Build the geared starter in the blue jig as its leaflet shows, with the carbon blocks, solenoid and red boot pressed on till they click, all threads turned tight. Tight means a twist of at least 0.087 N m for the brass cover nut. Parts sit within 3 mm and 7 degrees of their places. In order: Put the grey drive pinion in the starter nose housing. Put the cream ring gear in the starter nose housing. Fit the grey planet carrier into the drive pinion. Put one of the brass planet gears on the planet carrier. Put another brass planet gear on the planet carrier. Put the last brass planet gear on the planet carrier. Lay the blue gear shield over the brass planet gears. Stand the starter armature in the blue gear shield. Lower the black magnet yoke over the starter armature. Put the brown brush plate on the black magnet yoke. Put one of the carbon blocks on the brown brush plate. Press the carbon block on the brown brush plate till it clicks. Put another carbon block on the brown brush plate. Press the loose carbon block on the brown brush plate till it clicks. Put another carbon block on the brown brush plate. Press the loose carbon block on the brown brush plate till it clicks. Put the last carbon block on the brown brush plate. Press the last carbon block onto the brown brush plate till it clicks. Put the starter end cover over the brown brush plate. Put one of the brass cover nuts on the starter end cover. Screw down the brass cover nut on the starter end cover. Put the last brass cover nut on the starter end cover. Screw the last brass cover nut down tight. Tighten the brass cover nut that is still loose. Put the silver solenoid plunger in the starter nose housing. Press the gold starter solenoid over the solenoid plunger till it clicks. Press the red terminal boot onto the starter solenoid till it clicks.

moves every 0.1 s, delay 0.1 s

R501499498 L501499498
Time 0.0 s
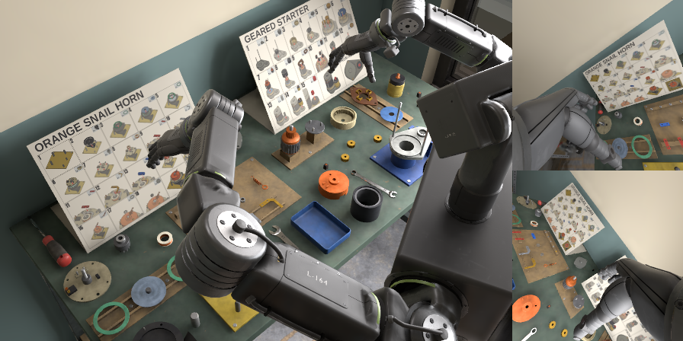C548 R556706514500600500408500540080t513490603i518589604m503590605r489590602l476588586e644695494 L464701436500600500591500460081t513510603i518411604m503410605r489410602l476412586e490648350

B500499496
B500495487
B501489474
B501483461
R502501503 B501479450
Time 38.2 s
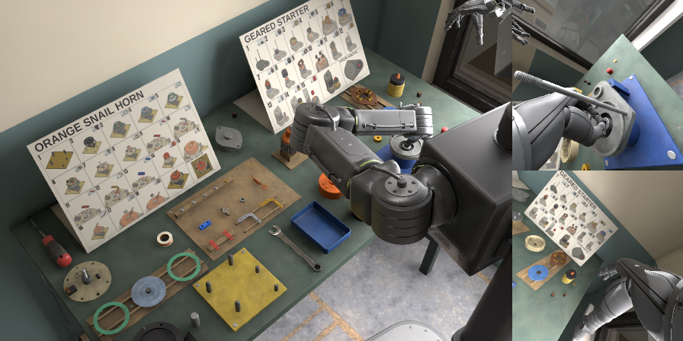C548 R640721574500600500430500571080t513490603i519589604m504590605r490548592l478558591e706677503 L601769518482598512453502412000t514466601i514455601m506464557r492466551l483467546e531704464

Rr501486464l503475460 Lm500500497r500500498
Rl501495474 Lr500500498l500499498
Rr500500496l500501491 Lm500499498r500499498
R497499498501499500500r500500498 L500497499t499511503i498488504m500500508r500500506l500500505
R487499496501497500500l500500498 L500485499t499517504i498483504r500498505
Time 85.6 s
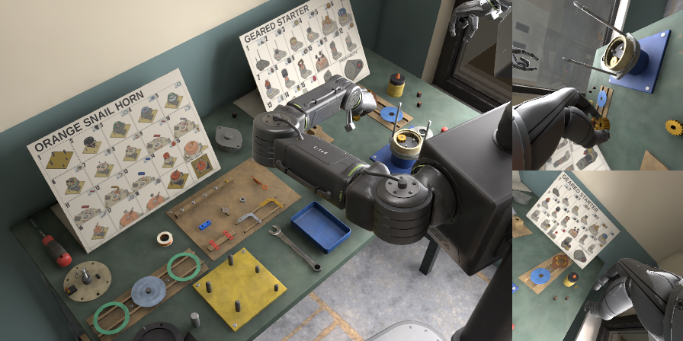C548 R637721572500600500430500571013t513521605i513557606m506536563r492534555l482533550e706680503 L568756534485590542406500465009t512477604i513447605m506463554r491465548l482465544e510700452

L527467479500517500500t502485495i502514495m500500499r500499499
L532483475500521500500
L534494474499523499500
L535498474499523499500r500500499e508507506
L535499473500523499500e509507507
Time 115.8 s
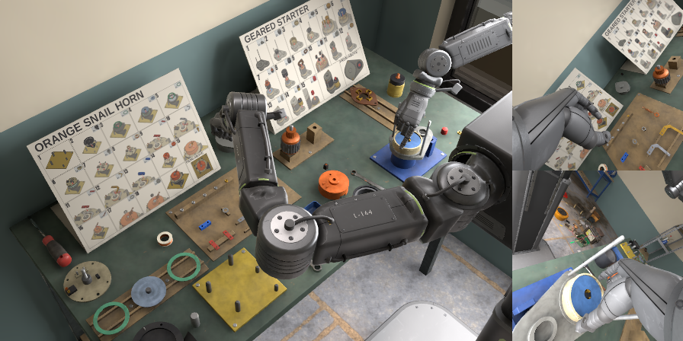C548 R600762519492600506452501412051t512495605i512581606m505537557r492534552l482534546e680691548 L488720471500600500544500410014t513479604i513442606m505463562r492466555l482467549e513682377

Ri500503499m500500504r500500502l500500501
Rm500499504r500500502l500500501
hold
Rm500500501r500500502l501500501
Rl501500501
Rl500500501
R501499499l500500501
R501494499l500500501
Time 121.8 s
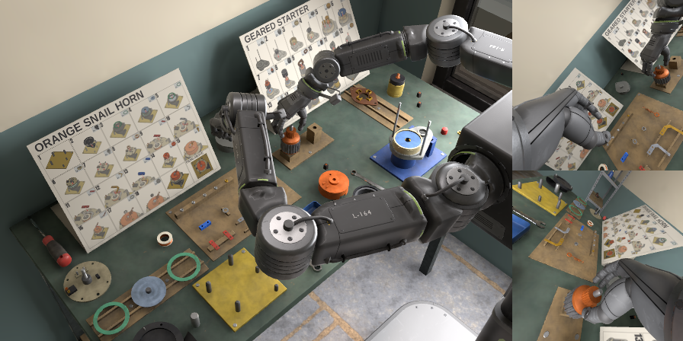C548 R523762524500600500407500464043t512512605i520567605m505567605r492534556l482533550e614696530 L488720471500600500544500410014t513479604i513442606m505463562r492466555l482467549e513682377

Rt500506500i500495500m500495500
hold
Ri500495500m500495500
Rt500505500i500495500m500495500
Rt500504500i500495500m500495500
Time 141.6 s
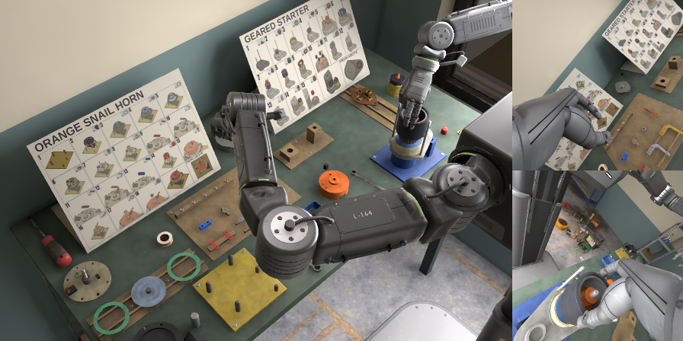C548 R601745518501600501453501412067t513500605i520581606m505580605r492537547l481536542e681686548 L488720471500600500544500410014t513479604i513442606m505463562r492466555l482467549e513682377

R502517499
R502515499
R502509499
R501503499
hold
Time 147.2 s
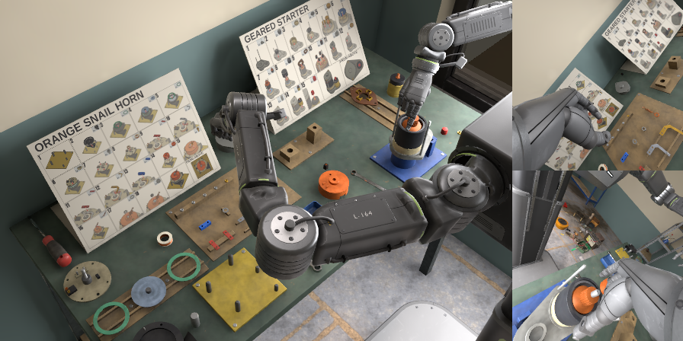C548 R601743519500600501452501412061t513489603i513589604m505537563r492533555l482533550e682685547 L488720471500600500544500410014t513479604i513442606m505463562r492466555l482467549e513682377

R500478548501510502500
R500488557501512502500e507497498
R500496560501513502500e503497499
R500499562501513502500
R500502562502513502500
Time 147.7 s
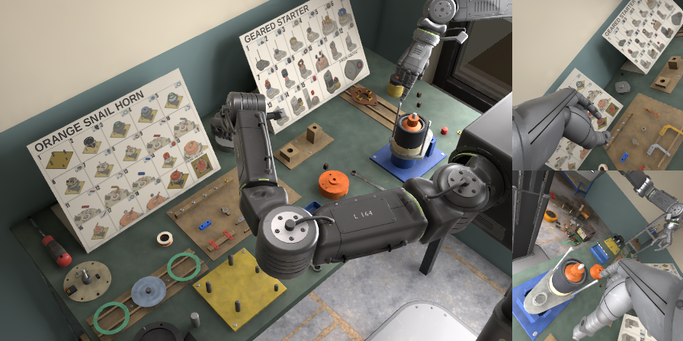C548 R600735541498600502439501421061t513489603i513589604m505537563r492533555l482533550e685683546 L488720471500600500544500410014t513479604i513442606m505463562r492466555l482467549e513682377

R500505561502513502500
R500518554502512502500
R500532544502510502500
R500547528
R501554514e489519502
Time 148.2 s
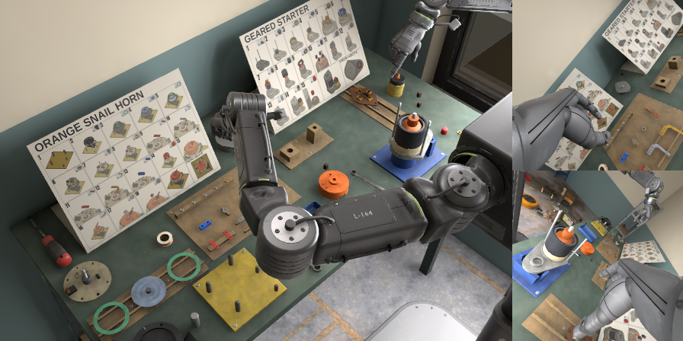C548 R600742564496600504426499432061t513489603i513589604m505537563r492533555l482533550e681688547 L488720471500600500544500410014t513479604i513442606m505463562r492466555l482467549e513682377

R501550504e489517502
R501540500
R501525499
hold
hold
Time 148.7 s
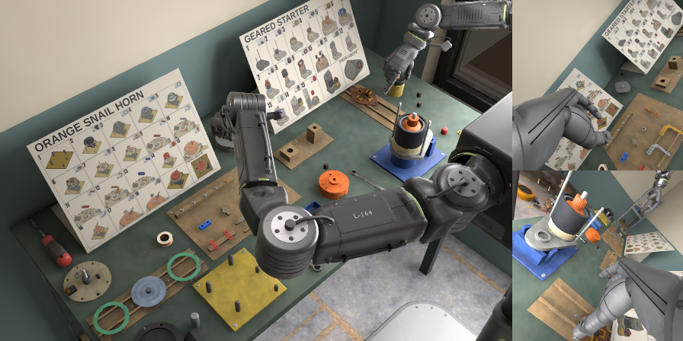C548 R600759566496600505426500433061t513489603i513589604m505537563r492533555l482533550e679693548 L488720471500600500544500410014t513479604i513442606m505463562r492466555l482467549e513682377

hold
hold
B503500500
B512500500
B524501500
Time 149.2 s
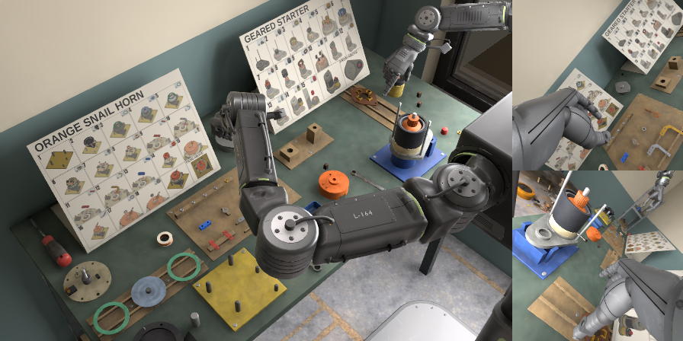C548 R599759567495600506426500433061t513489603i513589604m505537563r492533555l482533550e677693549 L487720472500600500544500410014t513479604i513442606m505463562r492466555l482467549e512682379

B535501500
B542501500
B542501500
B536501500
B525500500
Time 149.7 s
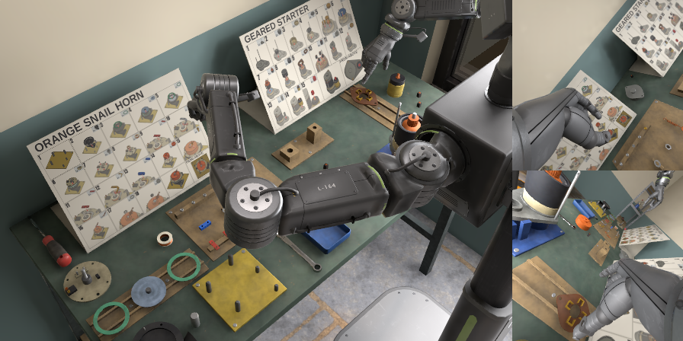C548 R584760584496600505426500433061t513489603i513589604m505537563r492533555l482533550e664693564 L472721489500600499544499410014t513479604i513442606m505463562r492466555l482467549e498682393

B511500500
hold
hold
hold
hold
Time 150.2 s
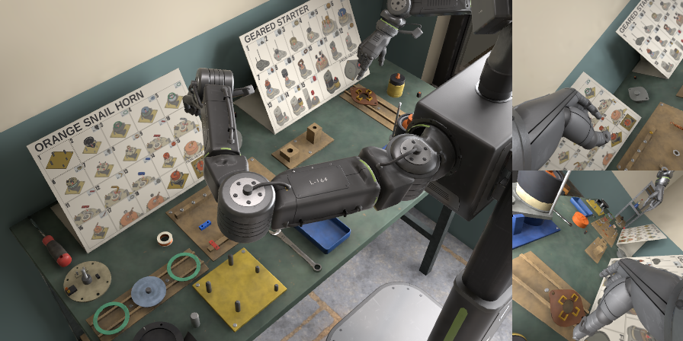C548 R583759584495600506426500433061t513489603i513589604m505537563r492533555l482533550e662693566 L472720489500600500544500410014t513479604i513442606m505463562r492466555l482467549e496682395

hold
R500500500500501500500
hold
hold
hold
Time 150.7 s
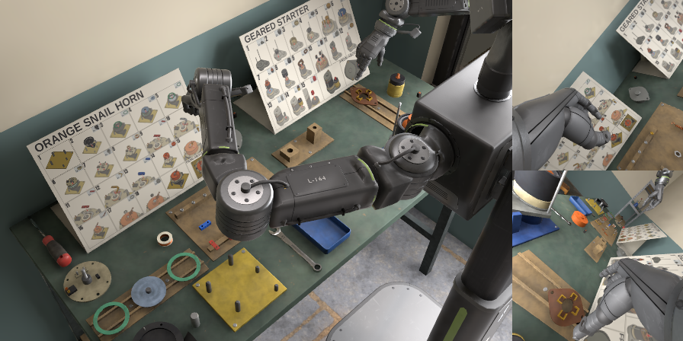C548 R583759585496600505425500434061t513489603i513589604m505537563r492533555l482533550e662693566 L471720490500600500544500410014t513479604i513442606m505463562r492466555l482467549e496682395

hold
R500508501
R500518502
R500530501
R500537500
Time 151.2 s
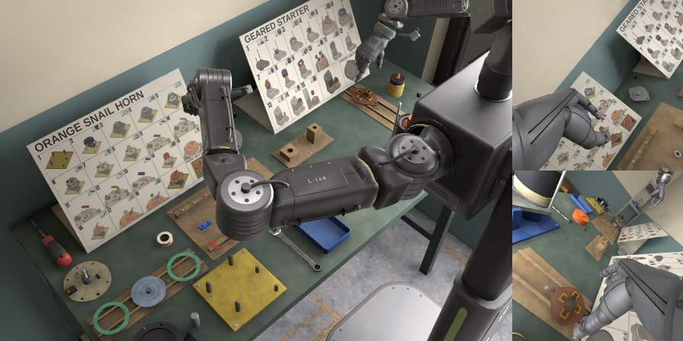C548 R583763585496600505425500434061t513489603i513589604m505537563r492533555l482533550e661694566 L471720490500600500544500410014t513479604i513442606m505463562r492466555l482467549e496682395

R500535499
R501528499
R501517499
hold
hold
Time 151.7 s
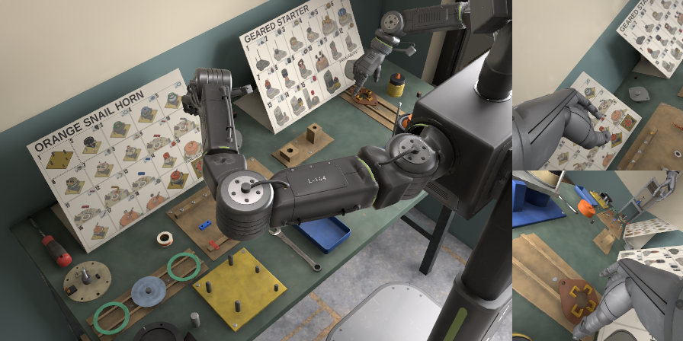C548 R582776585496600505425500434061t513489603i513589604m505537563r492533555l482533550e658701566 L471720490500600500544500410014t513479604i513442606m505463562r492466555l482467549e496682395

hold
hold
R501509500
R501518500e492508499
R501522499e490510499
R501519499e491509499
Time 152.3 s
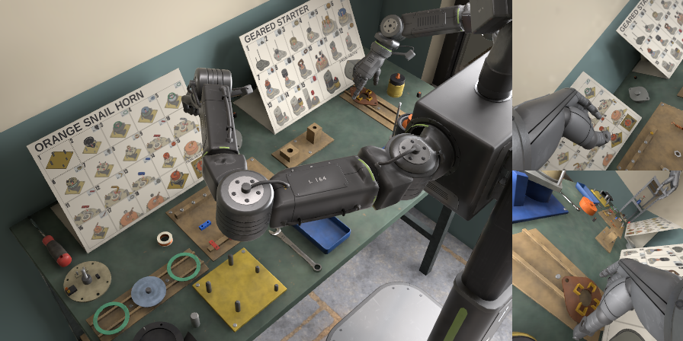C548 R583779586496600505425500434061t513489603i513589604m505537563r492533555l482533550e657703566 L471720490500600500544500410014t513479604i513442606m505463562r492466555l482467549e496682395

R501512499e494507499
Re496504500
R501501499
Rt500508502i500498501
Rt500510501i500496501
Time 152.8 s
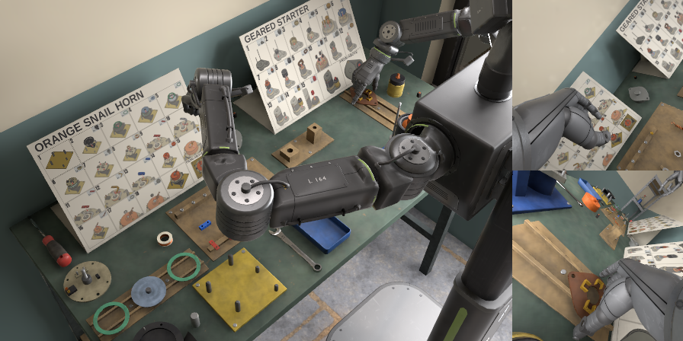C548 R583784585496600505425500434059t513490603i513589604m505537563r492533555l482533550e655705565 L471720490500600500544500410014t513479604i513442606m505463562r492466555l482467549e496682395

Ri500496501
Ri500495501
Rt499500500i500495501
Rt500507501i500491502m500500499l500500499
Rt500516501i500486502m500500497r500500498l501500498
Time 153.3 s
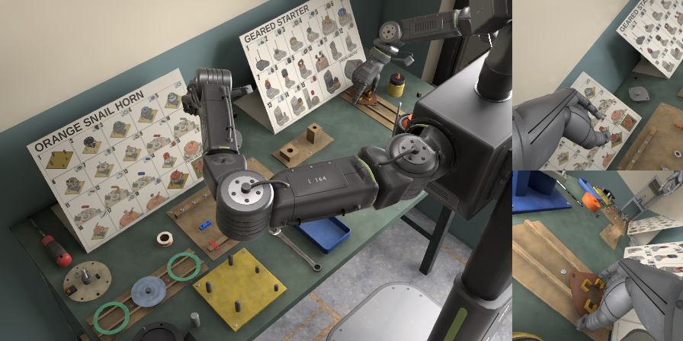C548 R583784586496600505425500434050t513497604i513583605m505537562r492533555l482533550e655705565 L471720490500600500544500410014t513479604i513442606m505463562r492466555l482467549e496682395

Rt501523500i500481502
Rt501522500m500500497r500500497l501500498
Ri501481502m500500497l501500498
Ri501480502r500500498
Rm500500497r500500498l500500498 L501499499
hold
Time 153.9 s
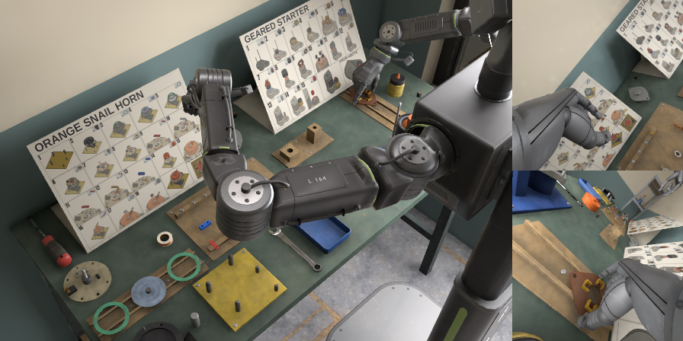C548 R583784586496600505425500434047t513500605i513583605m505537557r492533551l483533546e655705565 L471720490500600500544500410014t513479604i513442606m505463562r492466555l482467549e496682395

Rm500500497r500500498l500500498
hold
R501493499m500500498r500501498l500501498
R501481499
R500465499m500501498
R500451499
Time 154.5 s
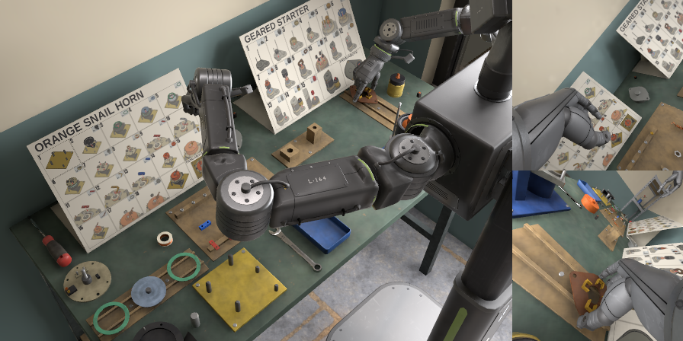C548 R583779585496600506425500434047t513500605i513583605m505537554r492534548l482534544e657702566 L471720490500600500544500410014t513479604i513442606m505463562r492466555l482467549e496682395

R498442494r499501499l500501499e513472502
R496440487e512470502
R491442478
R486448468
R482452461
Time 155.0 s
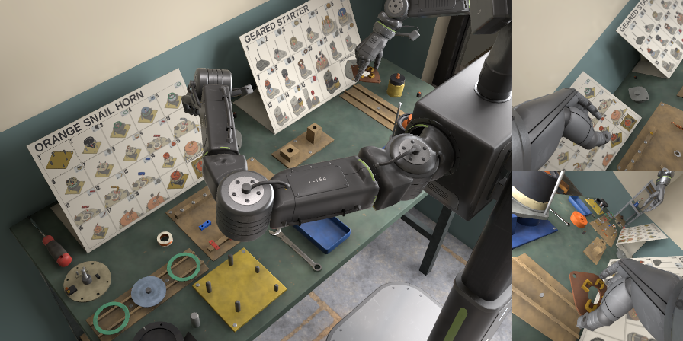C548 R580755579496600506425501434047t513500605i513583605m505538552r491535548l482535543e663691566 L471720490500600500544500410014t513479604i513442606m505463562r492466555l482467549e496683395

R480456457500499499500r500501499l500501500
R480459455e493478501
R480460455e490478501
R482464459
R486471466500500499500
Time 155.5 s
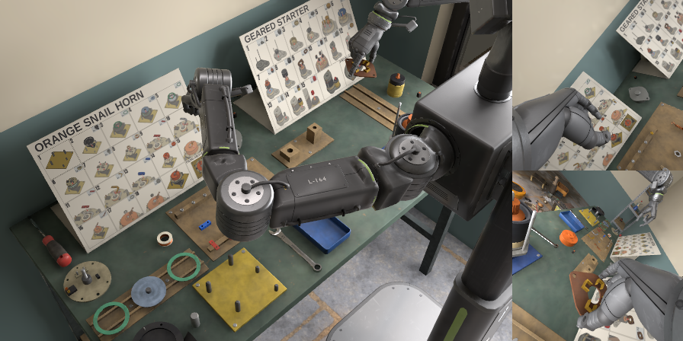C548 R571737561496600506425502433047t513500605i513583605m505538552r491536547l482536543e661682566 L471720490500600500544500410014t513479604i513442606m505463562r492466555l482467549e496683395

R490480477
hold
R499496495
hold
hold
hold
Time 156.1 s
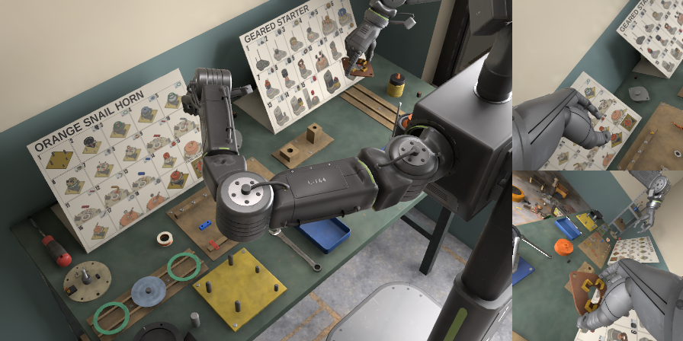C548 R568732555497600507425502433047t513500605i513583605m505538552r491536547l482536543e659679566 L471720490500600500544500410014t513479604i513442606m505463562r492466555l482467549e496683395

B499500500
B492500500
B479500500
B465500500
B453500500
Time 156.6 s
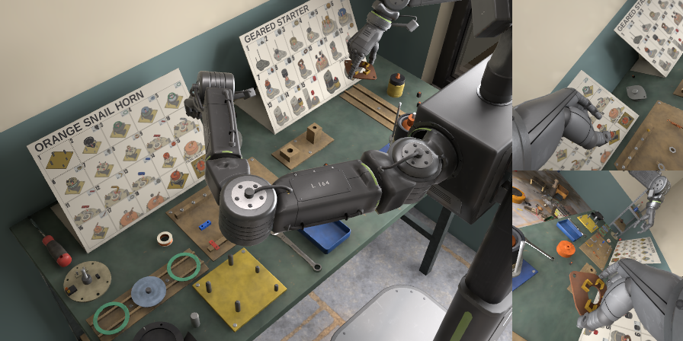C548 R573733550498600506425502433047t513500605i513583605m505538552r491536547l482536543e665679560 L475721484500600499544499410014t513479604i513442606m505463562r492466555l482467549e502683388

B445500500
B441500499
B441500499
B445500500
B453500500
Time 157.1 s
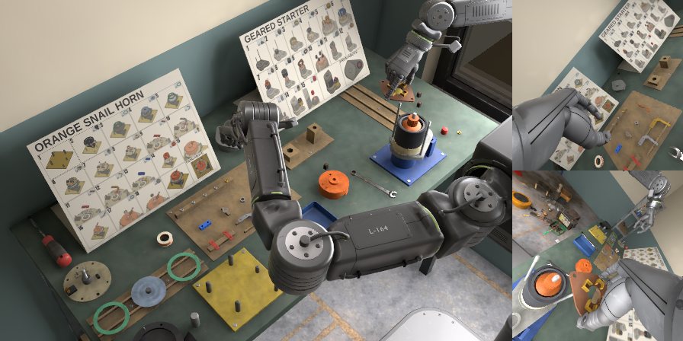C548 R594732526497600507425502434047t513500605i513583605m505538552r491536547l482536543e684679537 L497720460500600500544500410014t513479604i513442606m505463562r492466555l482467549e522683366

B465500500
B480500500
hold
hold
hold
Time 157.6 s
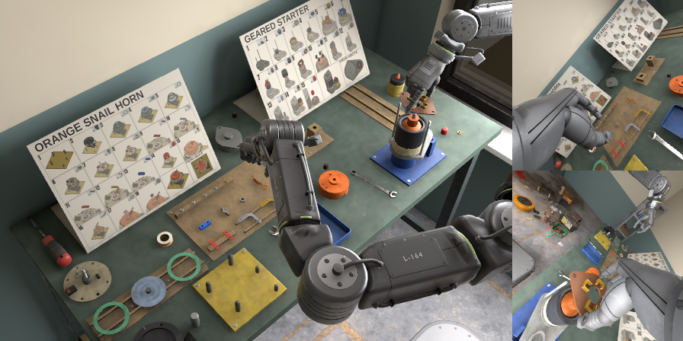C548 R601732519497600506425502434047t513500605i513583605m505538552r491536547l482536543e691680530 L503720453500600500544500410014t513479604i513442606m505463562r492466555l482467549e528683359

hold
hold
hold
hold
hold
